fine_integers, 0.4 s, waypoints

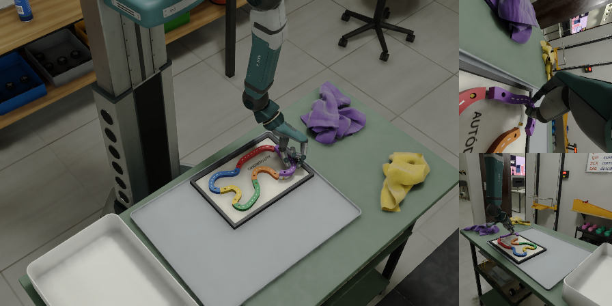R 543 51 48, 35 -37 -86, 75 66 2, 3, tips 15 34 124, 16 61 126, 7 44 68. Camera 1116 -916 1379, -42 50 -76, 75 66 1
54330,5081,4816,10981,23871,-2714,349,1511,3379,12390,1553,6056,12552,667,4401,6772

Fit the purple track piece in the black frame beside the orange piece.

54375,5057,4121,11137,23998,-2755,0,1594,3823,12290,1599,5706,12468,663,4406,6792
